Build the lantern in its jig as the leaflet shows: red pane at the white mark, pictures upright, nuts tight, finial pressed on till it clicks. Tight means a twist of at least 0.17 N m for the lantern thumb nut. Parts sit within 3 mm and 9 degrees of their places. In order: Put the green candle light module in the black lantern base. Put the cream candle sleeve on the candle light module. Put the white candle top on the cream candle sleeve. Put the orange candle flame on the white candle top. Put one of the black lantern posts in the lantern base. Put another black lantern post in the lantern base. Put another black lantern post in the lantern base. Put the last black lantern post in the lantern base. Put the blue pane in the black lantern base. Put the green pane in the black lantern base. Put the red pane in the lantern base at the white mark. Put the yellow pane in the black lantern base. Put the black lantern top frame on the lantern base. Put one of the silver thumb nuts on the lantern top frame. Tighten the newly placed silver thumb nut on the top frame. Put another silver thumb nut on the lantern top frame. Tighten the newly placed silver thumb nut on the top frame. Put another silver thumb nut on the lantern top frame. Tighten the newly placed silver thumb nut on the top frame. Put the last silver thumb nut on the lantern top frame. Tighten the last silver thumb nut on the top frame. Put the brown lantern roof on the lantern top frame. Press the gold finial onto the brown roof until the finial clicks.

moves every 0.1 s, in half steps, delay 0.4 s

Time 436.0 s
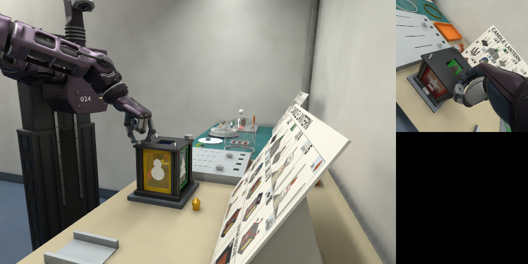C512 R464537409499600502599502486018t513524604i520556605m505554605r491534549l482534544e391474370

R500498500496616505500e594410622
R501498502498594504500e567436602
R501496502498552501500
hold
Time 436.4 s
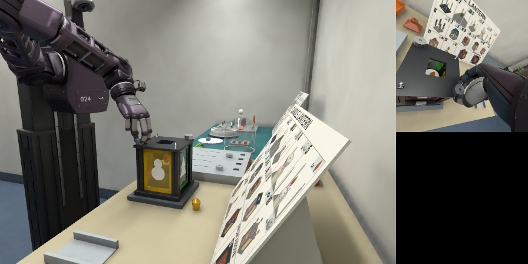C512 R465537409500600503560503420018t512524604i519555605m505554605r491535548l482535543e411462381

R500498500
hold
Rt502511497i500496499m500496498
R501498502500494500500t501504499i500499499m500499499e497492507
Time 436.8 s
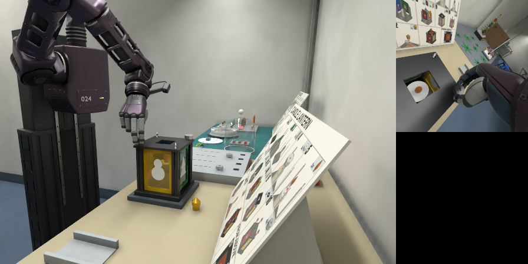C512 R465537409500600502503502400018t512524604i519555605m505554605r492536547l481535542e425449399

R501498502500482500500t500499500i500501500m500501500e493486507
R501498502500448500500t500497500i500503500m500503500
R500500500502414499500
R498500501502394499500i500501500e425526418
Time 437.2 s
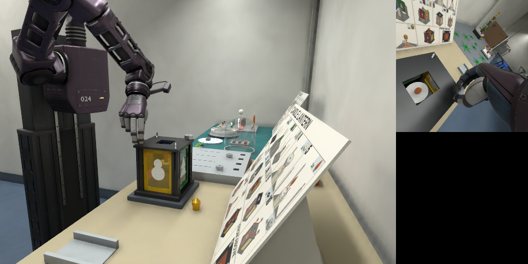C512 R465537409500600502503502400019t512523604i520555605m505554605r492536547l481535542e425449399

R498500504502390499500e405566388
R499500503502386496500m500502500r500500501l500500501e388598380
R498500501502388496500i500501500r500500503l500499503e381606399
R498500501501388497500r500499503e390598426
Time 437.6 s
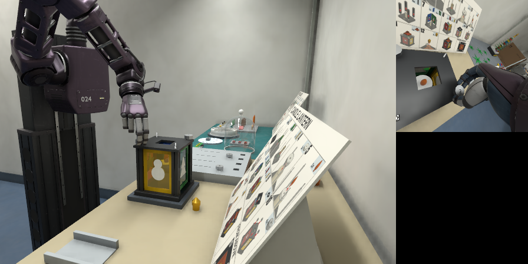C512 R465537409499600502543502410025t512520604i520558605m505557605r492536547l481535542e420447397

R498500501501390497500r500499505l501499504
R501500502502402496500t500499500r500499504
R501498502502416496500r500500503l500500502
R503498501502426496500r500500502l500500501e491508497
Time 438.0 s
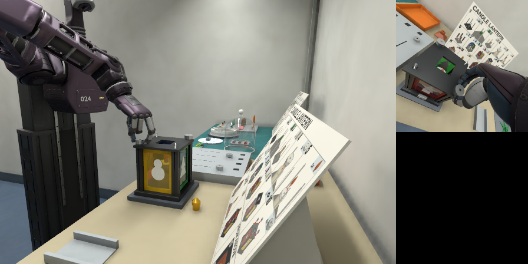C512 R465537409498600502594502467025t512520604i520558605m505559605r492535549l481534544e400463376

R503498501501426497500r500500502l500500501
R500500500501424497500l500500501
R499500503502418499500
R499500503502408499500l501500501
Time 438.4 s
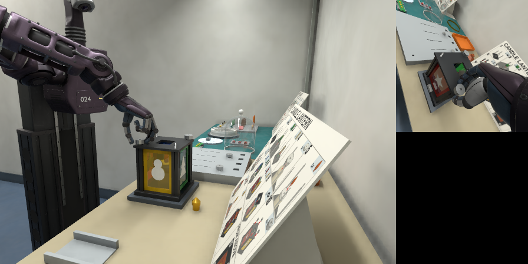C512 R464537409499600501595501531027t512520604i520559605m505559605r492534553l482534548e389469371

R501500504501394497500
R502498503502388496500e574532514
R502498503501398497500
R501498504502436499500l500499501
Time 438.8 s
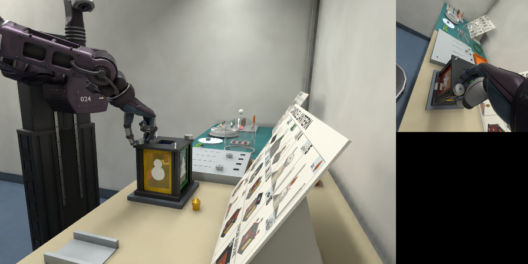C512 R465537409499600502566500575027t512519604i520559605m505559605r492534555l481534549e390476369

R498500504500472500500
hold
hold
hold
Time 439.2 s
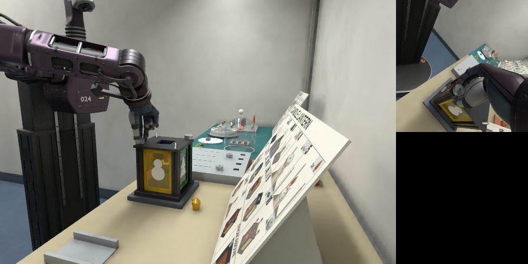C512 R465537409500600503501498600027t512519604i520559605m505559605r492534555l482534549e403483371

Rt500504500i500497500m500496500
hold
Rt500504500i500497500m500496500
Rt500504500i500497500m500496500
Rt500499500i500496500m500501500
